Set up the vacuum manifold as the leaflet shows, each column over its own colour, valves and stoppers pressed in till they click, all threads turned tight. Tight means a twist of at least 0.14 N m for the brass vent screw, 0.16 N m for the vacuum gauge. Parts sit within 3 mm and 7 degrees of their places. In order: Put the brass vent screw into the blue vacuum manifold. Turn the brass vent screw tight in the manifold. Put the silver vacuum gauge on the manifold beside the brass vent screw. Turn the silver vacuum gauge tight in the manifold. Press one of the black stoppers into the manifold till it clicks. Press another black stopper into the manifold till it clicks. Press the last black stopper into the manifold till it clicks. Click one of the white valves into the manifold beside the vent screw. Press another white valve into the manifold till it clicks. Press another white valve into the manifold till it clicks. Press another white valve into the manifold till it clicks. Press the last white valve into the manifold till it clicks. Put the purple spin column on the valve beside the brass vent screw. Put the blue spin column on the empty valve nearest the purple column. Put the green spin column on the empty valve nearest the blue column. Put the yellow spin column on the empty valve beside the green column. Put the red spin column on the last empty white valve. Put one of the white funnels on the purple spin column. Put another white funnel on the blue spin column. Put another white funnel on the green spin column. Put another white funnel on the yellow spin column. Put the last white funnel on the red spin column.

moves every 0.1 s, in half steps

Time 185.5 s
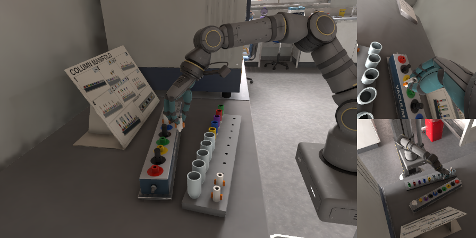C526 R494568398501600500416500445008t513528604i520549605m505548605e591523432

R425540548500490502500i499493498m500495498
R449536532502494502500t501512496
R471528520502496502500
R488516511
Rt501508498i499495498m500496498
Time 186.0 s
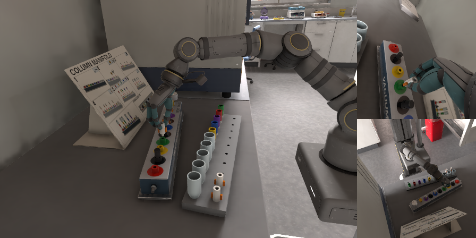C526 R484576405500600500419501441008t513528604i521549606m505548605e580534434

hold
hold
R500498500
hold
hold
R500498500
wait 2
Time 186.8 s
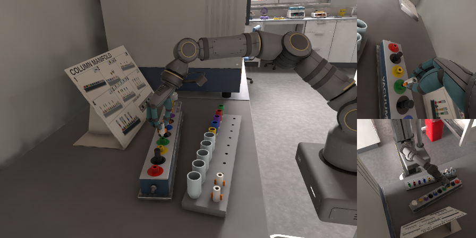C526 R483576405500600500419500441008t512527604i521548605m506548605e580534434

R502502500498506500500
R502506502498512502500
R502512502498512502500
R500514500
R500516500
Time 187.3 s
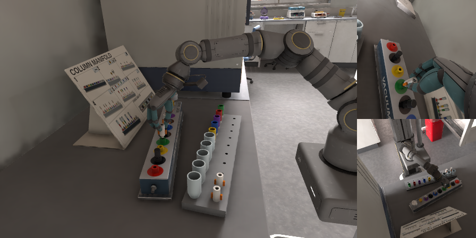C526 R484578405499600499416499446008t512527604i521548605m506548605e582532435

R500516502
R500518502t501510497m499497499
R500524500500500498500t502511496
R502528500t502512496i498495498m500496499
R502530500t502513496i498494498m500496499
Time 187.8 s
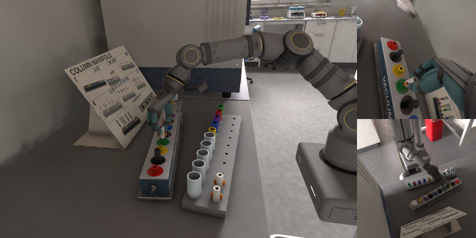C526 R483580405499600499416498446008t513528604i520549605m505548604e581533435

R502534502m500495499
R502538502
R502544502
R502542502
hold
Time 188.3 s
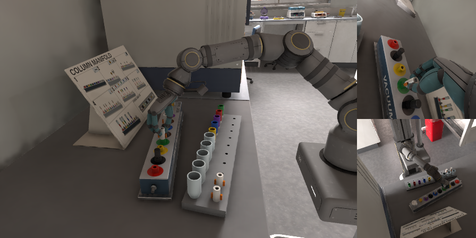C526 R483581405497600499416497446008t513526604i520547605m505547601e581533436

R502536502
R502518502
R502500502
R502498502
hold
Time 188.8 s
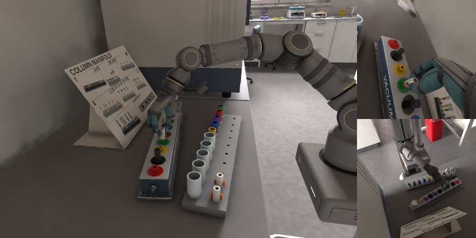C526 R483581405499600499416499446008t513527604i520548605m505547603e581533435

hold
R502502500
hold
R500500500500500500500
Rt501513496i499494498m500495498
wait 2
Rt501512496i499495498
R502502500t500505498i499498499m500498499
Rt500499500i500501500m500501500
R502500500t500499500
R502486500t500498500i500502500m500502501
R507472495t500498500i500502500m500503501
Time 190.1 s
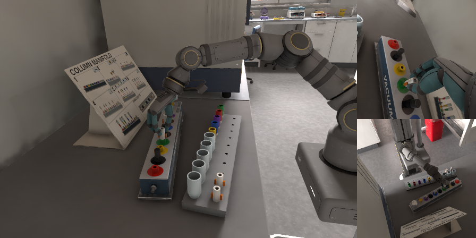C526 R483581405499600499416499446011t513525605i520549605m505548603e581533435

R523462477500502500500t500496500i500505500m500505500
R547464454500506500500t500491500i500511500m500513500
R570472431500510500500t500491500i500513500m500516500
R586484415500510498500m500511501
R593496408500512498500m500504501
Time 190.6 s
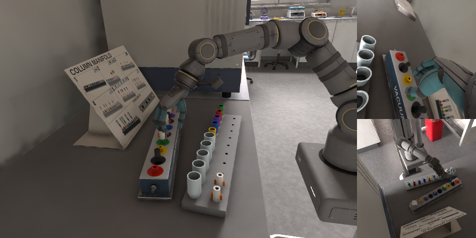C526 R494574395499600500414499450035t512516605i520562605m505565605e591523432

R596504404500512498500
R595514406500512500500
R593520408500510500500e573450425
R582530418500510498500
R568536432500508498500
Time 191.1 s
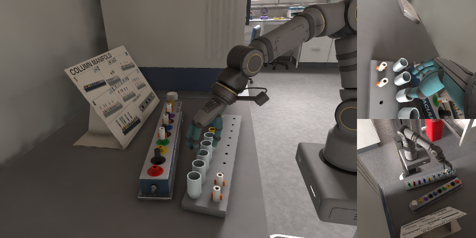C526 R514577374499600500409499457037t512515604i520564605m505564605e607511418

R546536456500506498500
R525530477
R511518491
R502508498498500500500
hold
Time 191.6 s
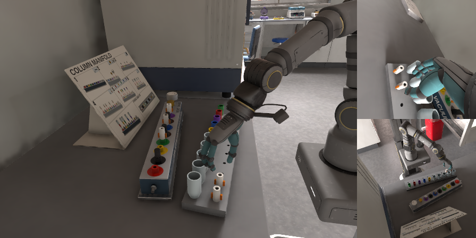C526 R520583368500600500408500460037t512515604i520564605m505564605e610509412

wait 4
R500500502
hold
hold
R499518504t500506500i500495500m500495500
R499534504
R500546502t500506500i500495500m500495500
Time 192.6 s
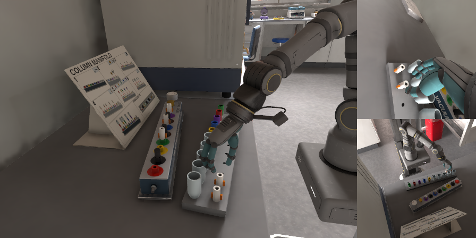C526 R520585368500600500408500460030t513518605i520561605m505561605e609509413

R500546502t500505500i500495500m500495500
R500536502t500504500i500495500m500495500
R500528502t500504500i500495500m500495500
Rt500504500i500495500m500495500
Rt500504500i500495500m500495500
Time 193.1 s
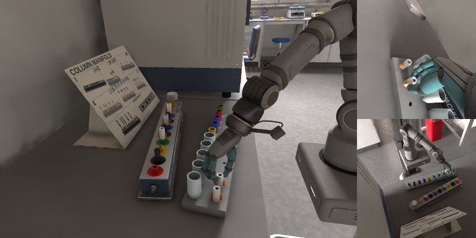C526 R520593368500600500408500460017t513524605i520554605m505554605e605510413

Rt500505500i500495500m500495500
Rt500505500i500495500m500495500
Rt500501500i500498500m500495500
Rt500502499m500499499
Rt501507497i499496498m500498498
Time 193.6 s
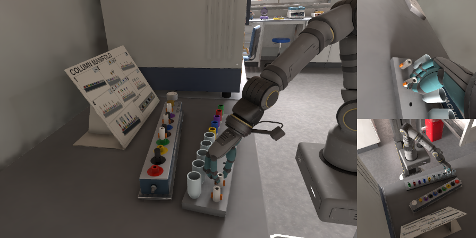C526 R520593368500600500408500460010t512526605i521550606m505549606e605510413

R500498502t501512496i499495498m500497497
R500486502m500496498
R498470502i499495498
R496446503
R491426507500498500500i498494498m499495498
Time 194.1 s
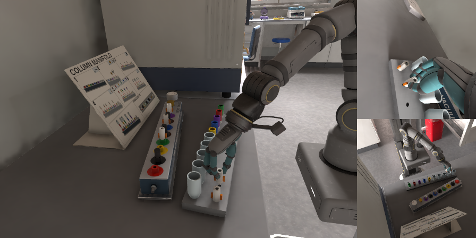C526 R520588368500600500408500460008t512528604i521549605m506549605e607510413

R478408517500496500500
R460402529500492498500t502511497
R438412544500490500500
R418434558500486500500
R404464568500484500500i499493498
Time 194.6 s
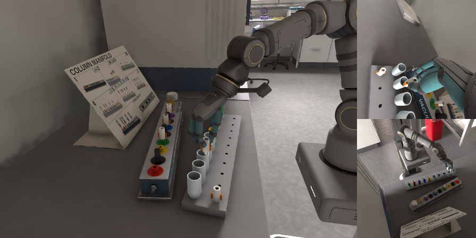C526 R512571373500600500410500456008t513529604i520550605m505549605e604512421

R398488571500484500500t501512496e409558548
R397510573500484500500t501513496m500494498e408566538
R402524568500484500500
R415534561500486500500
R431536549500488500500i499492497
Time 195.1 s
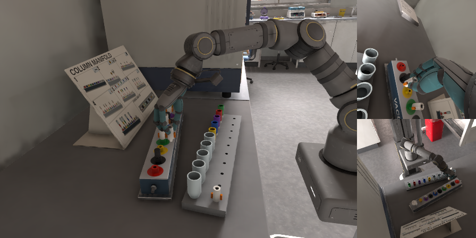C526 R489571389501600500417500444008t513529604i520550606m505549605e584527429

R453532534
R473524521500496502500
R487514510
hold
hold
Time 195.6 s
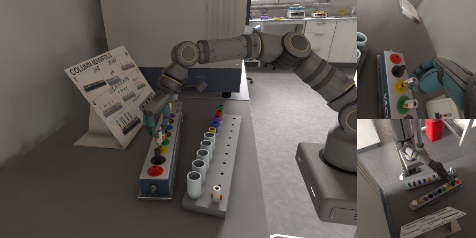C526 R482576394500600500419500441007t512529604i521549605m505548605e578534430

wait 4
R502498500
hold
R502498500
hold
hold
R502502502500506502500
R502506502500512502500
